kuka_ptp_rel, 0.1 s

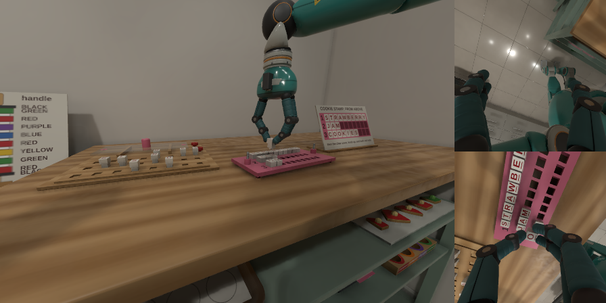R joints 100 120 -76 130 -73 80 32, 338 -405 82, -1 1 -100, -100 -1 1, 11, tips 0 -15 145, 12 11 146, -12 15 147. L joints 44 107 27 124 -48 115 -32, 288 332 258, 0 0 -100, 0 -100 0, 126, tips 0 75 145, 12 -74 147, -12 -74 147. Torso joints 398. Base. Head -46 14. Camera 163 -67 135, 68 -70 -24, -72 -70 0

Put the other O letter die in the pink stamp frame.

R: PTP_REL {A1 -0.69, A2 1.81, A3 -0.81, A4 0.85, A5 -0.26, A6 -1.18, A7 -1.29}
R: GRIP(0.0)
